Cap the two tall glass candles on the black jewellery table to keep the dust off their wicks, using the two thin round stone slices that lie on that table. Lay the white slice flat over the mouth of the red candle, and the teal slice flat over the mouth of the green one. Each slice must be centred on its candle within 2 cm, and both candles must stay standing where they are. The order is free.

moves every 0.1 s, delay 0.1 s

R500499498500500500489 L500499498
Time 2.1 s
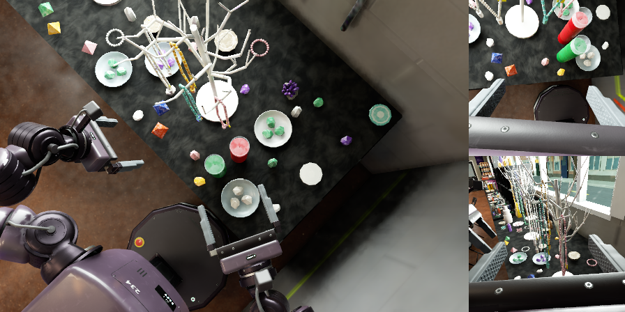C584 R495664247468513594595500533110e539721163 L435692277541590514557487419110e335650246

R500496506499502501500e506489501
R502491519496505502500e517471503
R504488533493508502500e523453508 L499500499
R505486543492511503500e521441513
R507491548491512504500e514440515
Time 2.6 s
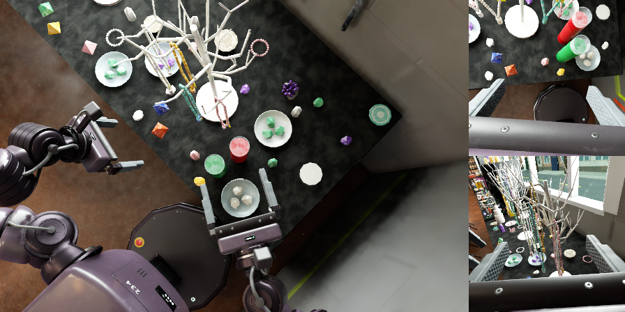C584 R497659261478521595598506521099e547701167 L435692277541590514557487419110e335650246

R511500549491513504500e506450516
R516514543491513504500e498473518
R519530532491513505500e494494515
R521543520491513505500
R521550508491512504500
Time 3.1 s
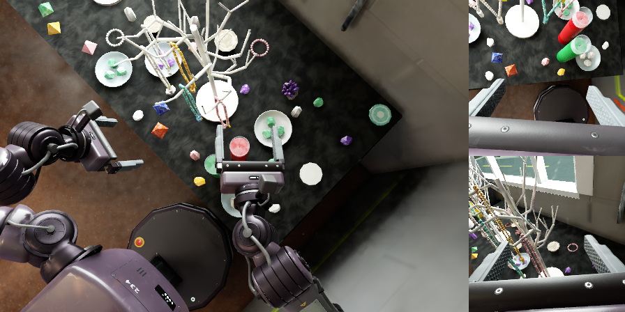C584 R506671282499537593598517495099e547689174 L435692277541590514557487419110e335650246

R521552500490512504500
R521551496490512504500e502506493 L500499498
R521551493491512504500e504503489
R522551491491513504500
R522551489490513504500
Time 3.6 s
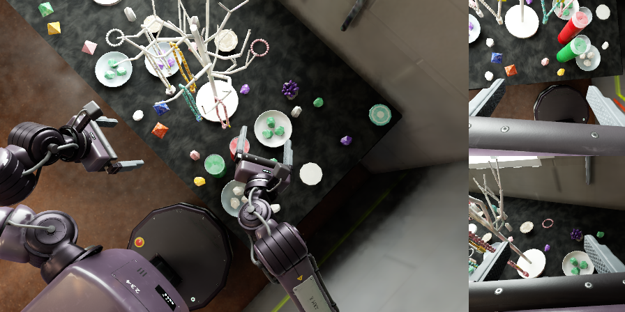C584 R518700281516554583593521469099e548694170 L435692277541590514557487419110e335650246

R522550489490512504500e503500493
R523549488490512504500e503499493
R524548488490512504500
R524550488490512504500
R524549488491512504500
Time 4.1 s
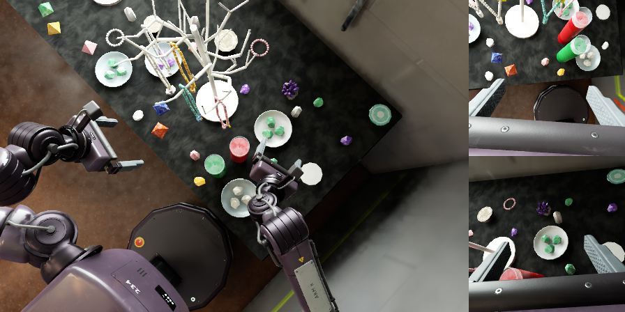C584 R531728275528570565580520444099e548697167 L435692277541590514557487419110e335650246

R525548488491512504500
R526547488490513504500
R526546489490513504500
R527546490491512504500
R527546490491512504500
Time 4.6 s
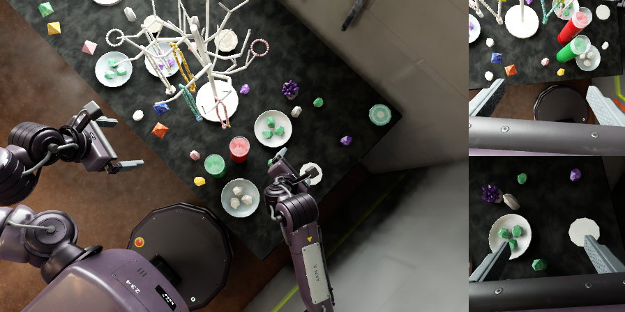C584 R544753270535582546565514425099e547703168 L435692277541590514557487419110e335650246

R529545491490512504500
R529544493490512504500
R530543493491512504500
R526537494493510503500
R520527496494508502500
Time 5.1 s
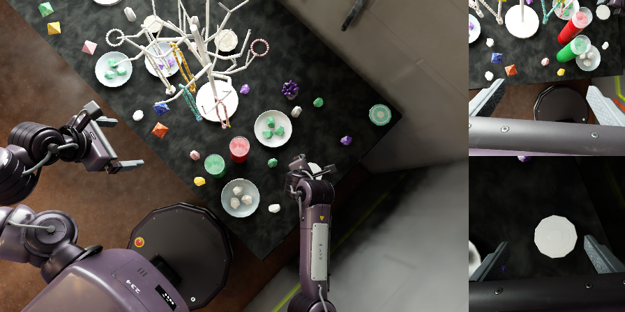C584 R561778266536591521545503411099e542707175 L435692277541590514557487419110e335650246

R512514498496505501500
R505504499
hold
hold
hold
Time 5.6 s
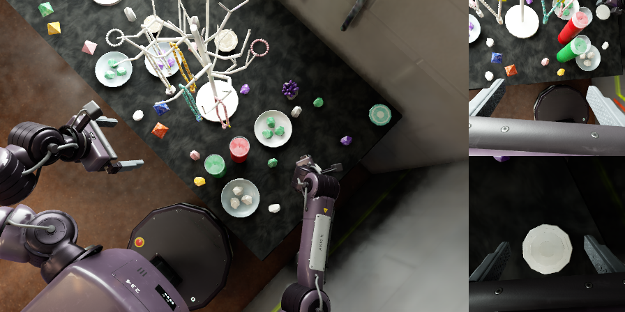C584 R565784265535592515539500408099e538707181 L435692277541590514557487419110e335650246

hold
hold
R500498498
hold
R500499498
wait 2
R499506499
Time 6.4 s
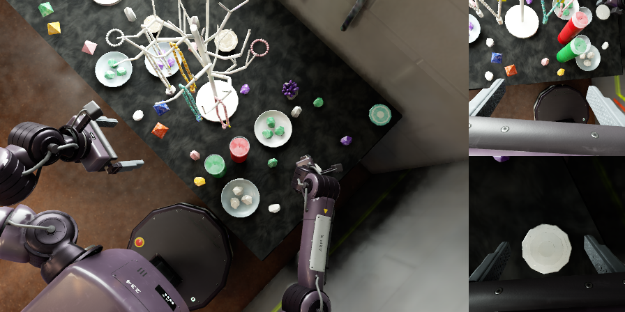C584 R565784265535592515539500408099e538707180 L435692277541590514557487419110e335650246

R498512500
R498513500
R499509500
R499506499
R499503499
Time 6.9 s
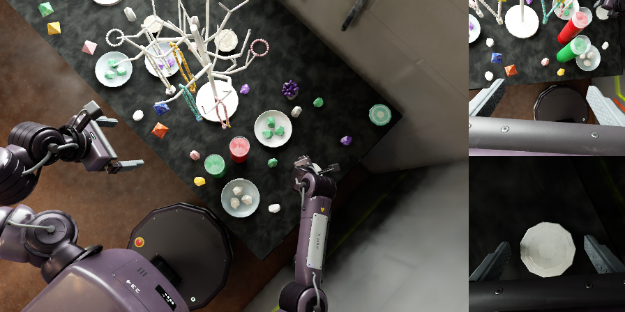C584 R565789266535592515539500408099e537709181 L435692277541590514557487419110e335650246

hold
hold
R500499498501500500460
R500499498501500500460
R500499499500500500460
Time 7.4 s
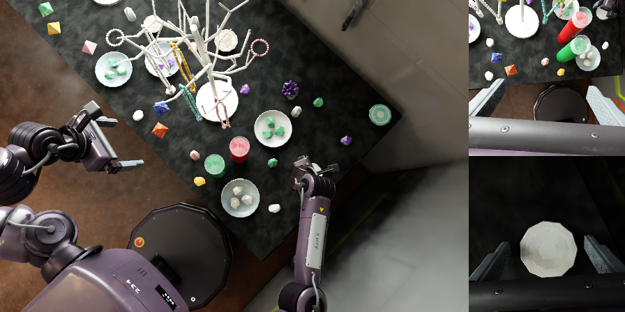C584 R564790266535592515539500408099e537710181 L435692277541590514557487419110e335650246

R500499499
R500499499500500500460
R500499499500500500490
R500499499500500500490
R500499498500500500490
hold
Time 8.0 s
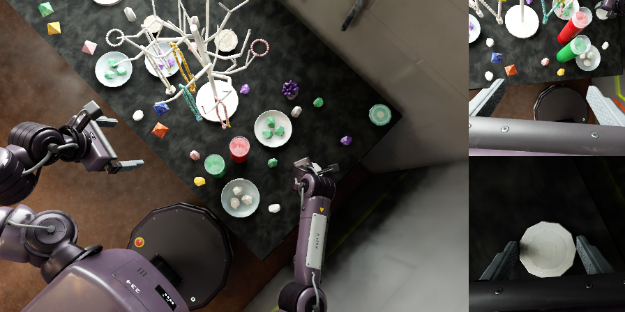C584 R564790266535592515539500408079e537710181 L435692277541590514557487419110e335650246

hold
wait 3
R498494498500498500500
R496488496500495500500
R493480495501491500500
R490473495501488500500
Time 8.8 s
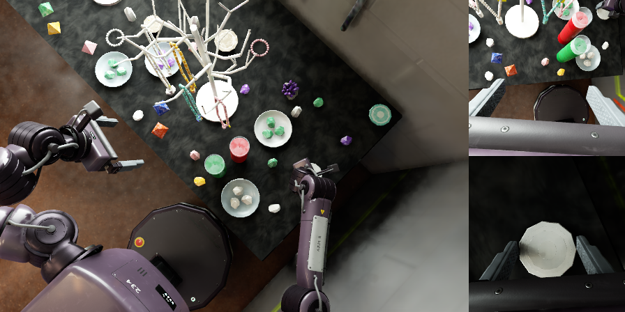C584 R563787265535592517544500410079e538709180 L435692277541590514557486419110e335650246

R486465496500485500500
R483461498499483500500
R480461503499482501500
R479461508500481501500e506481502
R477462511500481500500e506470507
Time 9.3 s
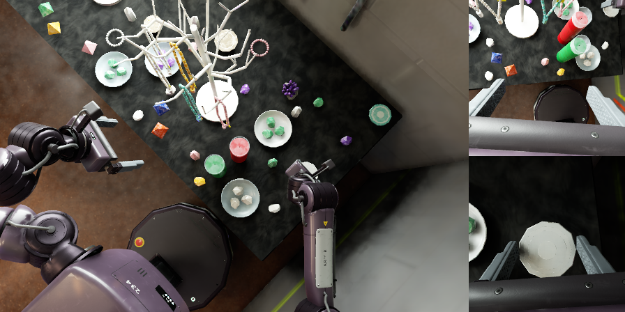C584 R554767265527592527570500429079e544703173 L435692277541590514557487419110e335650246

R476465514500482500500e504463511
R474467516500482500500e501460513
R473468517500481500500e498461513
R473467517500481500500e495467514
R473467515500482501500e493476513
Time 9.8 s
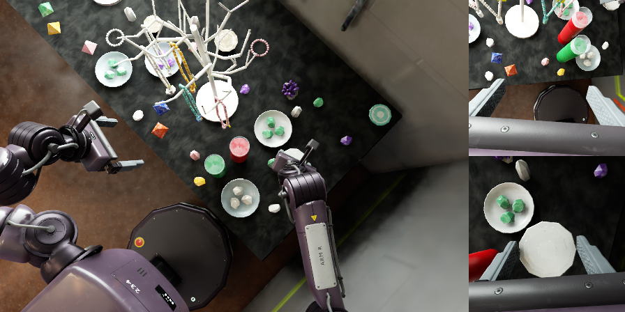C584 R539747276515592535592499462079e545680180 L435692277541590514557486419110e335650247

R473467512500482501500e493482511
R474466509500482500500e493476508
R479472505500486500500e493476507
R486480501500490500500e496480501
R493489500
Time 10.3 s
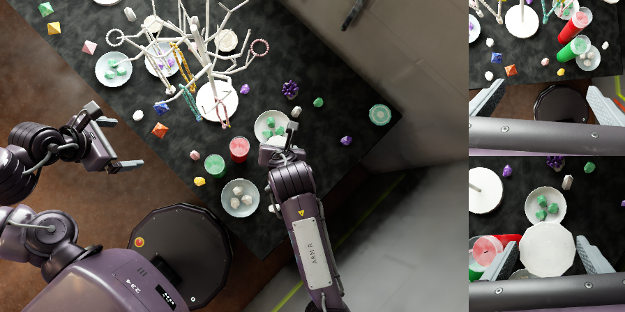C584 R526731281504592538599500490079e542668183 L435692277541590514557487419110e335650246

R498496499
hold
R501499498501499500500
R500499498
R500499498500500500500
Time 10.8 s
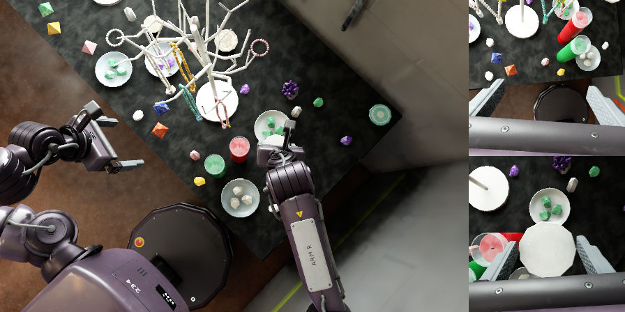C584 R526731281503592538600500492079e542667183 L435692277541590514557487419110e335650246

hold
hold
R486500500
R472500500
R463501501e489495514
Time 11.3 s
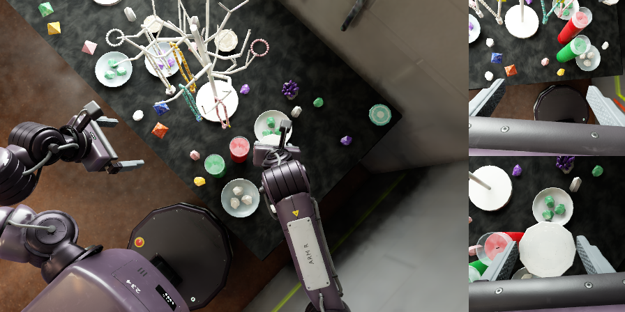C584 R522731281503592538600500492079e542667184 L436692277541590514557487419110e335650246

R460503501e487492515
R464506500e488496514
R473509500e492502510
R483510500
R490510499
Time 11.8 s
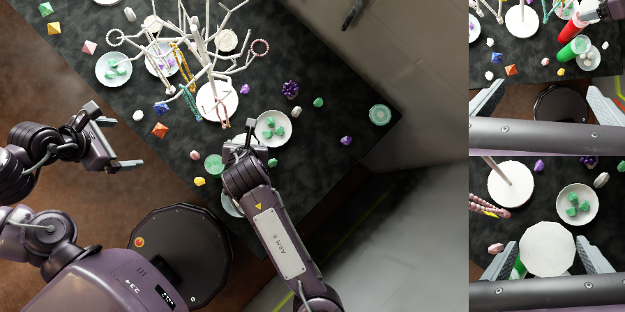C584 R503735283504592538600500492079e536666192 L435692277541590514557487419110e335650246

R496508498
R499504498
R500501499
hold
hold
hold
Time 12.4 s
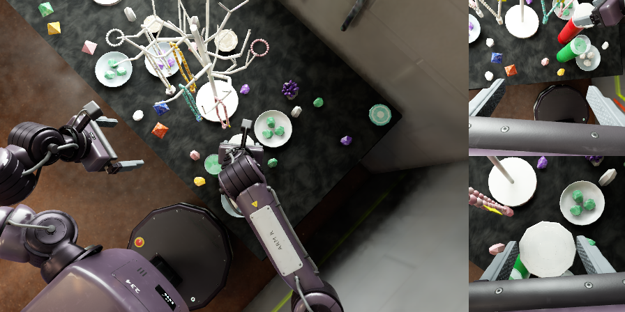C584 R502738283503592538600500492079e535667192 L435692277541590514557487419110e335650246

R500500498500500500520
hold
hold
hold
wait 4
R500498499500500503500
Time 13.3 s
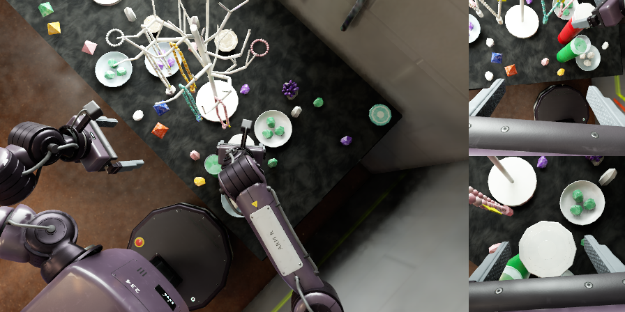C584 R502738282503592538600500492099e535667192 L435692277541590514557487419110e335650246

R500497500499499507500
R501498500498497512500
R502497500498496516500
R503497500498497517500
R503497500498497518500
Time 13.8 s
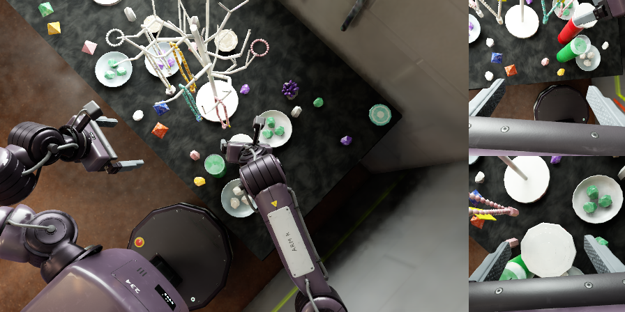C584 R503737283480592535597523496099e539672189 L435692277541590514557487419110e335650247

R503496500498497518500
R504497500498497518500
R504497499499497518500
R504498499499498518500
R505498498499499519500
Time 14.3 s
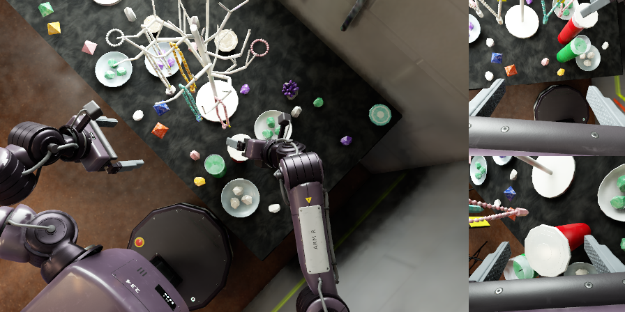C584 R505736284447580530583555499099e540678187 L435692277541590514557487419110e335650246

R506498498499499519500
R506499498499499518500
R506500497500500518500
R507501496500501518500
R507501494500501518500
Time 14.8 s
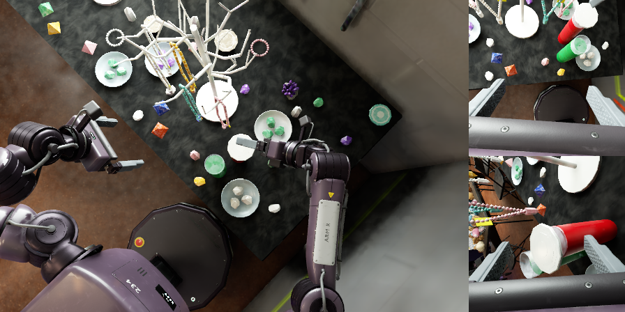C584 R508736283424559529561579499099e539683189 L435692277541590514557487419110e335650246

R506502493501503518484
R507503492501504518500
R507503491501505518462
R505503490502507517500
R503503488502509516460
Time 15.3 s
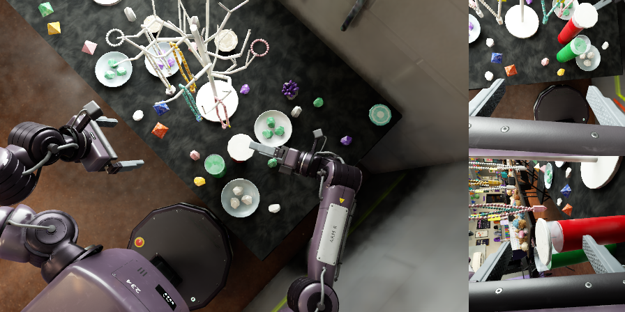C584 R512737280411529536530595498088e539691188 L435692277541590514557487419110e335650246

R502502486502510515460
R500501485503512513467
R499500485503514512500
R500498487502514509500
R500498490502512507500
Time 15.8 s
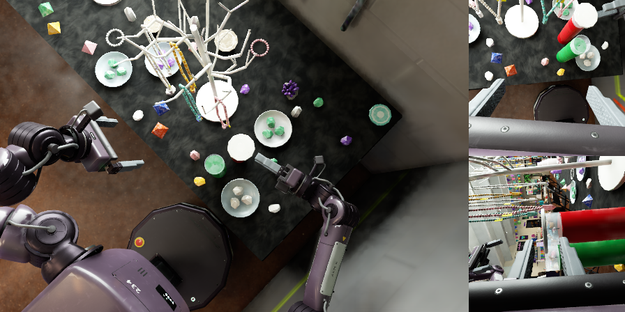C584 R513739273419504558504600499033e540721162 L435692277541590514557487419110e335650246

R499498494502509504500
hold
R500499499
hold
hold
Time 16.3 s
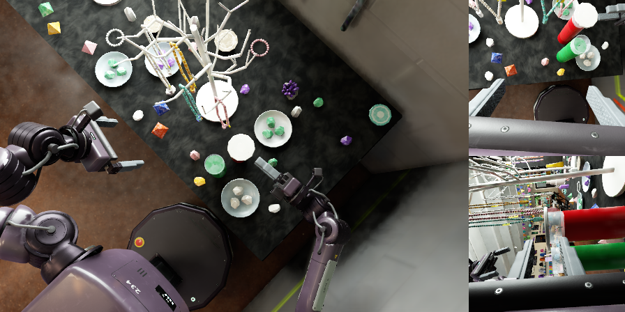C584 R513738272424500565500600500033e537726155 L435692277541590514557487419110e335650247

R494499503
R489499507
R488499508
R489500507
R493500505
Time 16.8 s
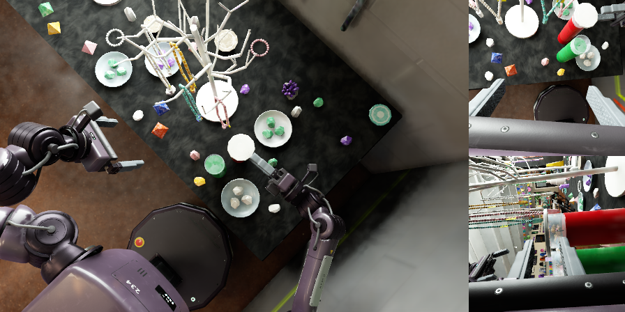C584 R508738275424500565500600500033e535728158 L435692277541590514557487419110e335650246

R496499502
R498498500
R499499499
hold
R500499499500500501467
hold
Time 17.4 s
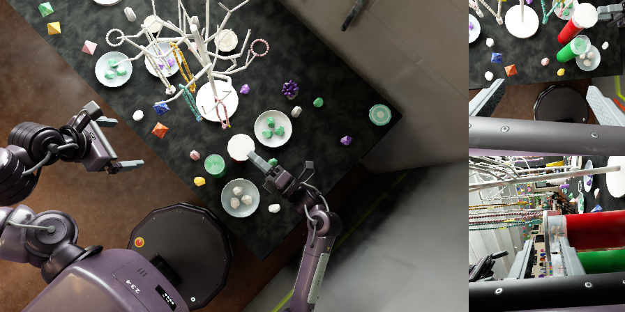C584 R507738276424500565500600500033e535728159 L435692277541590514557487419110e335650246

R500500498500500500500
hold
R500499498
hold
hold
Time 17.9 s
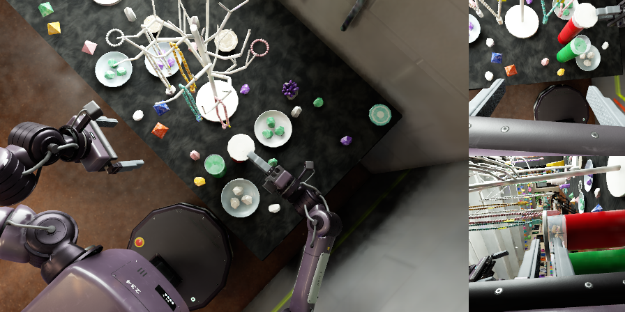C584 R507738276424500565500600500009e535728159 L435692277541590514557487419110e335650246

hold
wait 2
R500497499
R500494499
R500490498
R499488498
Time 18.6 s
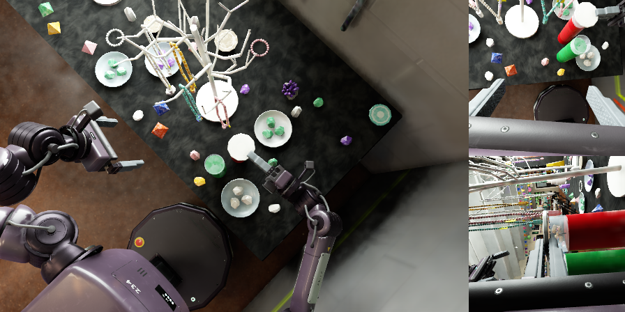C584 R507737276424500565500600500006e535728159 L435692277541590514557487419110e335650246

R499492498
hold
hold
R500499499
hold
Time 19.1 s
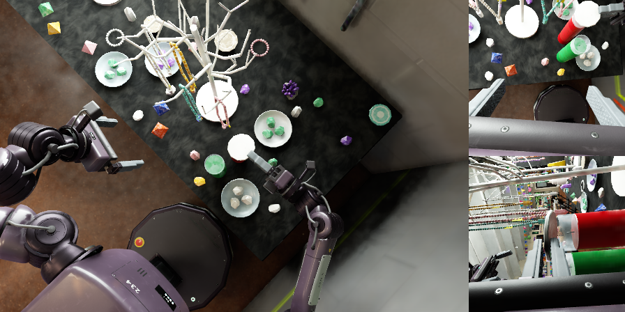C584 R507734276424500565500600500010e535728158 L435692277541590514557487419110e335650246

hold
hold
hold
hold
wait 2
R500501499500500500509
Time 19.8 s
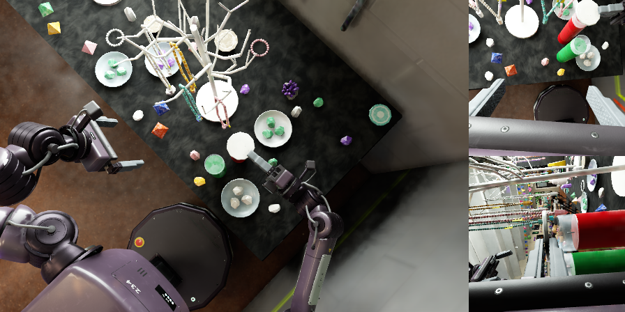C584 R507734276424500565500600500006e535728158 L435692277541590514557487419110e335650246

R500503499
R499505499
R499507499
R500507499
R500504499
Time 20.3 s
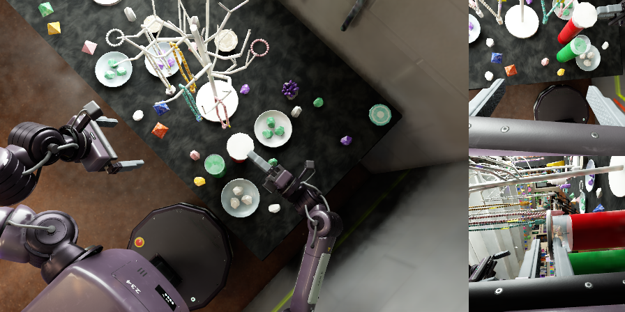C584 R507737277424500565500600500015e535728159 L435692277541590514557487419110e335650246

hold
R500500498
R500500498500500500485
hold
hold
hold
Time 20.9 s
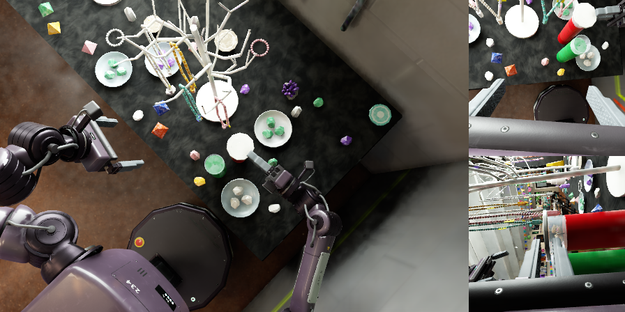C584 R507738277424500565500600500015e535728159 L435692277541590514557487419110e335650246

hold
hold
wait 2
R500497499
R500494499
R500490498
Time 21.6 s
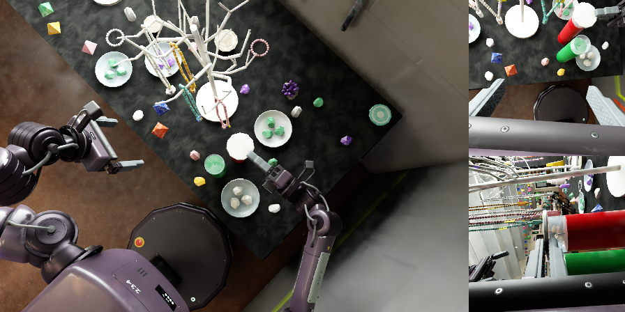C584 R507737277424500565500600500006e535728159 L435692277541590514557487419110e335650246

R500488498
R499492498
hold
hold
hold
R507494504501501495500
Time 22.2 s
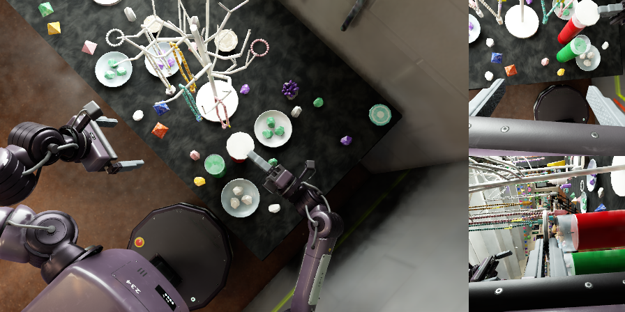C584 R507734277424500565500600500006e535727158 L435692277541590514557487419110e335650246

R516488508502502490500
R523485511502503487500
R528484513503503485500
R531483513503503483500
R532484512502504482500
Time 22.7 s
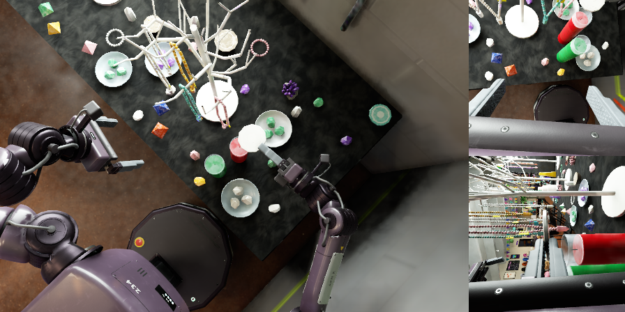C584 R518728283428514568522597503006e542715164 L435692277541590514557487419110e335650246

R532485510502504482500
R532486509502504483500
R531487509502504483500
R531487508502503483500
R531487507502503483500
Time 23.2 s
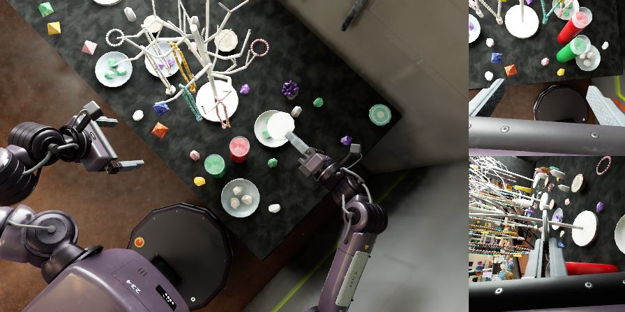C584 R534721288440533573551586503006e547703167 L435692277541590514557487419110e335650246

R531488507502504483500
R531488507502504482500
R531488506501503482500
R531488506501503483500
R531488505501504483500
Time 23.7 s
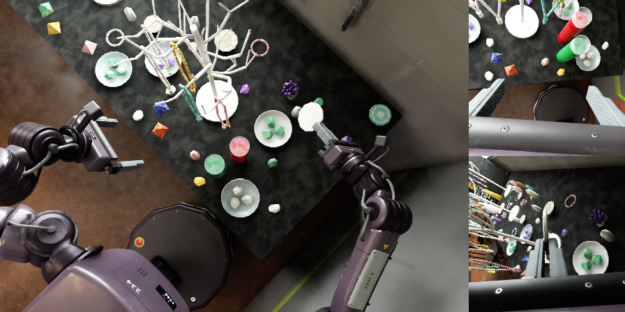C584 R554714293460549577579561501006e549687172 L435692277541590514557487419110e335650246

R530488504501504483500
R529488504501503483500
R529488504501503482500
R530488504501504482500
R530488503502504483500
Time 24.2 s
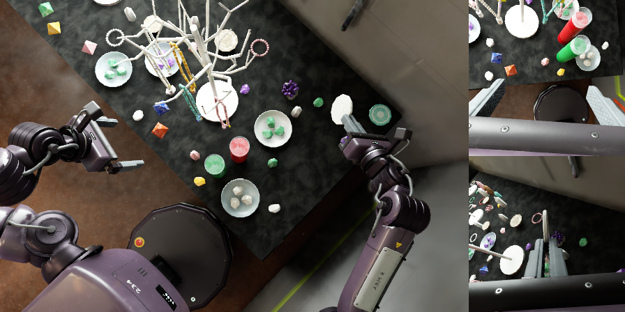C584 R570709296481557580594535497006e548679174 L435692277541590514557487419110e335650246

R529488503501503483500
R529488503501504482500
R528488502501504482500
R528488501501504483500
R528487501501504483500
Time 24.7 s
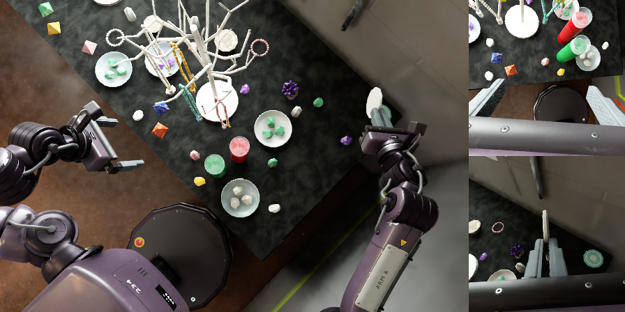C584 R586703299507558581600501491006e547673176 L435692277541590514557487419110e335650246

R527487501501503483500
R527487501501503483500
R527486501501504482500
R526486500501504482500
R526487500500504483500
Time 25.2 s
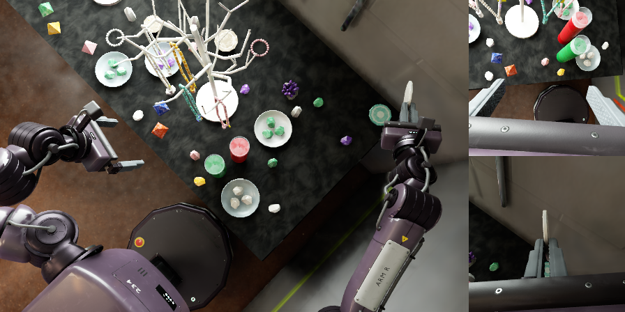C584 R604695300533550580592465483006e545669178 L435692277541590514557487419110e335650246

R526487500500504483500
R525486500501503482500
R524486498501503483500
R519488498501503487500
R512491498501502490500
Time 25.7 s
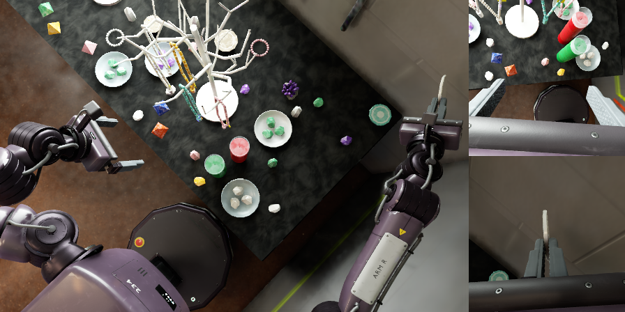C584 R618688301552536577575438478006e543669182 L436692277541590514557487419110e335650246

R505496498
R502498497500501499500
hold
hold
hold
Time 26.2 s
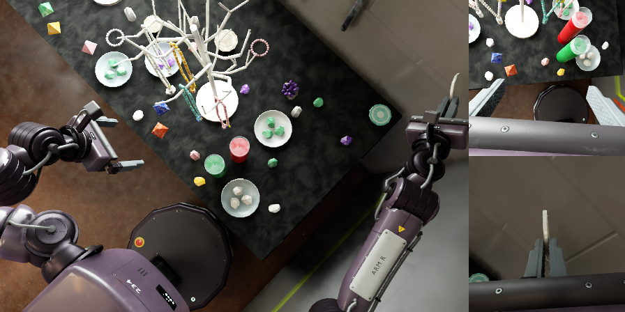C584 R621687301556533576571433477006e543669182 L435692277541590514557487419110e335650246

hold
R498499498
R498499497
hold
R499499497
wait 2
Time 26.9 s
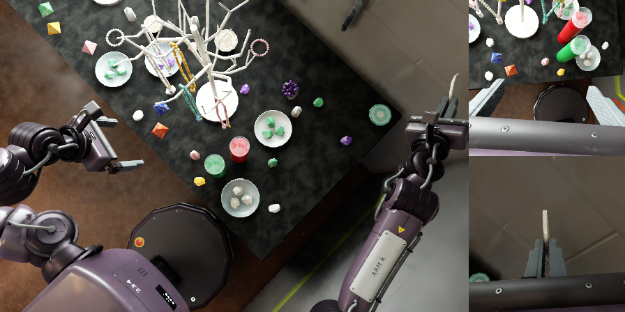C584 R620687300556533576571433477006e543669182 L435692277541590514557487419110e335650246

R499500498
R499502498e499507503 L499503498e502501501
R499506498e499511503 L499507498e502505501
R500510498e498513503 L500510499e502509502
R500513498e498515503 L500513499e502512502
R499516498e498518503 L499516499e502515501
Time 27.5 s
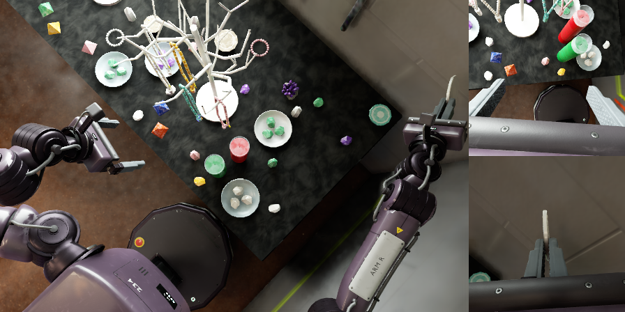C584 R620690300556533576571433477006e544673182 L435695277541590514557487419110e335653246

R499519498e499521502 L499519498e501518501
R499522498e499522502 L499522498e501520503
R499522498e499522502 L500522498e501519503
R499520498e499522502 L500521499e501518502
R499518498e498520503 L499519499e502518502
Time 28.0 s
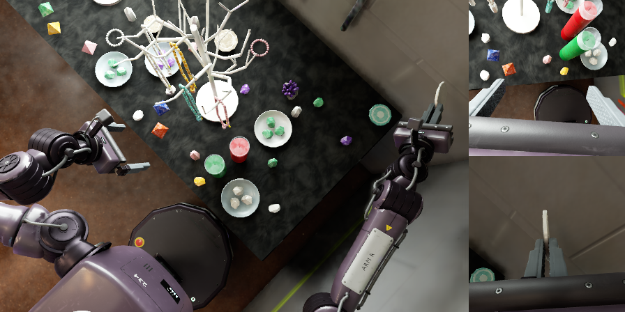C584 R620702300556533576571433477006e544684181 L436707277541590514557486419110e335664247

R499519498e498521503 L499519498e501519502
R499519498e498522503 L499520498e501518502
R499519498e498520503 L499518499e502517502
R499518498e498520503 L500518499e502517502
R499517499e498521503 L500518499e502518502
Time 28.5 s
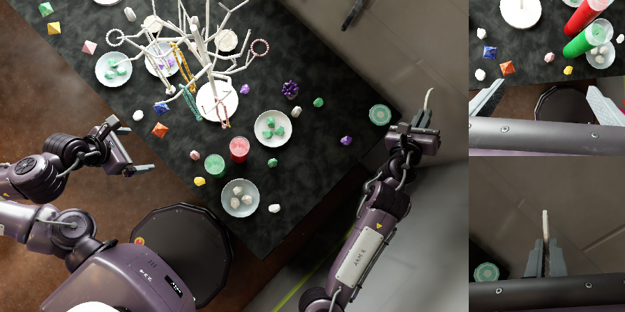C584 R620713300556533576571433477006e544695181 L435718277541590514557487419110e335675247

R499519498e498521503 L499519499e501518502
R499519498e499520503 L499519498e501518501
R500518498e498520503 L499519498e501517501
R499517498e498520503 L500518498e502517502
R499519498e499521503 L500519499e502518502
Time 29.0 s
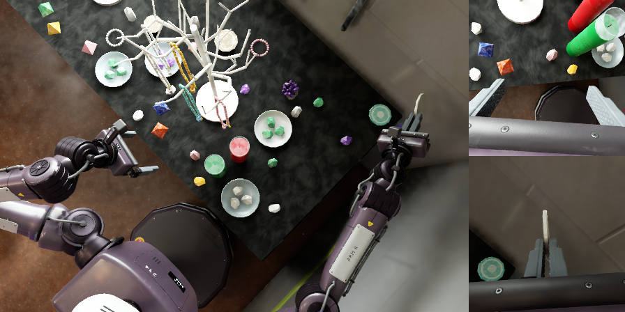C584 R620724300556533576571433477006e544706181 L435729277541590514557487419110e335686246

R500519498e498522503 L499520499e502519502
R499518499e498521503 L499519499e501518502
R499518499e499520503 L499518498e501517502
R499516498e499518502 L500516498e502515501
R500518498e499519502 L500518499e502517502
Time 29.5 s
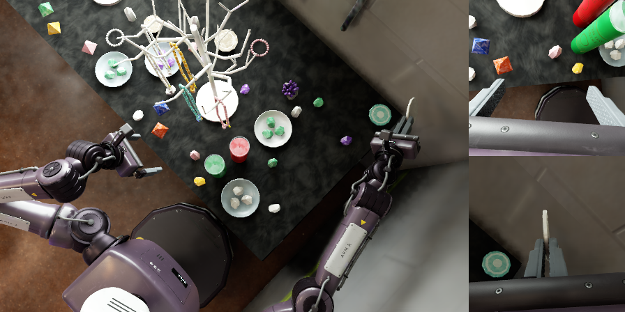C584 R620735300556533576571433477006e544717181 L435740277541590514557487419110e335697247

R500518498e499520502 L499519499e501518502
R499516499e499519503 L499516499e501516501
R499515498e499518502 L500515499e502515501
R499518498e499520502 L500518498e502517502
R500518498e499520502 L499519498e501518502
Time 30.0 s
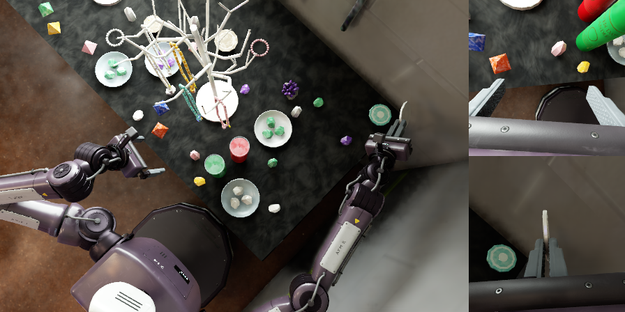C584 R620746300556533576571433477006e544729181 L435751277541590514557487419110e335710247

R500516499e498518503 L499517499e501516501
R499515498e498517503 L500516499e502515501
R499517498e499520502 L500518499e502517502
R500518498e499521502 L499518499e501518502
R500518499e499519503 L499517499e501517501
